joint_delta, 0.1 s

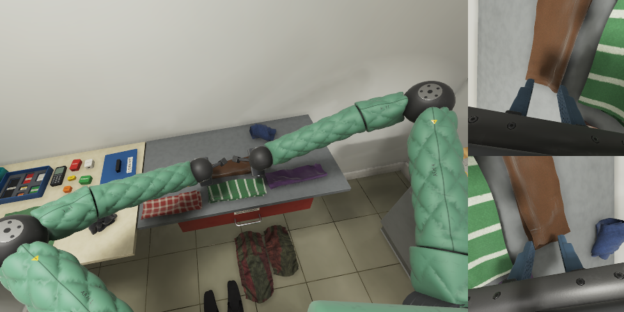R joints 116 30 -123 117 -115 63 12, 776 -59 816, 56 -3 -83, 82 -12 56, 38. L joints 116 41 -124 117 -116 53 -9, 798 143 816, 55 -10 -83, -83 6 -56, 39. Torso joints 461. Base. Camera 145 148 1645, 64 -13 -75, -28 -96 -7

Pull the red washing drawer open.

R509504513482579497441504 L516494505479597510433503 B500500500
